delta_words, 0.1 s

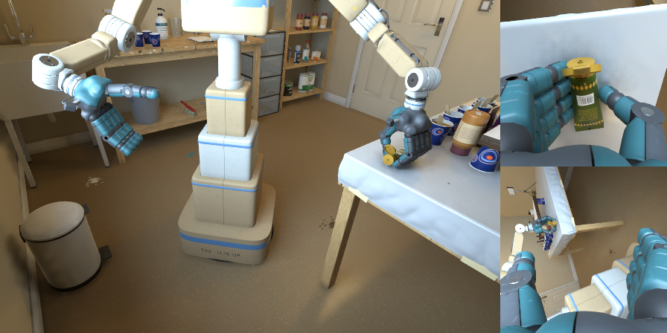R -318 351 795, 88 48 -6, -48 88 2, 156, tips 0 -96 180, 43 93 184, 14 93 184, -14 93 184, -43 93 184. L 537 497 883, 1 100 0, -52 1 86, 42, tips 0 38 180, 43 -30 183, 14 -30 183, -14 -30 183, -43 -30 183. Camera 524, 2 54 84, 100 -3 0

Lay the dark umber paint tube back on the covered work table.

R right 0t500499500i500500500m500500500r500500500l500500500 L down 1 tipaway 0t500501500i500499500m500499500r500499500l500499500
